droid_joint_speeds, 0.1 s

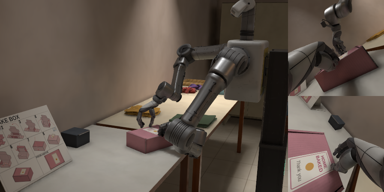R joints 81 38 -115 112 22 -53 108, 574 -26 879, -4 -1 -100, 94 34 -4, 31, tips 15 31 134, 26 79 137, 7 77 138, -11 72 131. L joints 23 42 -93 108 -73 -71 115, 434 56 857, 72 -25 -65, -62 21 -76, 0, tips 22 -64 123, 25 -71 136, 7 -69 135, -11 -67 131. Torso joints 801. Base. Camera -175 1750 1429, 39 -90 -19, -92 -40 2

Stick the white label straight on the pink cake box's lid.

[-0.03, -0.03, 0.04, 0.21, -0.04, -0.23, 0.08, 0.71, 0.000, 0.000, 0.000, -0.005, -0.049, -0.005, 0.000, 0.000, 0.000, 0.000, 0.000, 0.000, 0.02, -0.07, 0.03, -0.17, 0.00, 0.06, 0.09, 0.73, -0.009, 0.060, 0.008, 0.000, 0.000, 0.000, 0.000, 0.000, 0.000, 0.000, 0.000, 0.000, -0.002, 0.000, 0.000, 0.00]
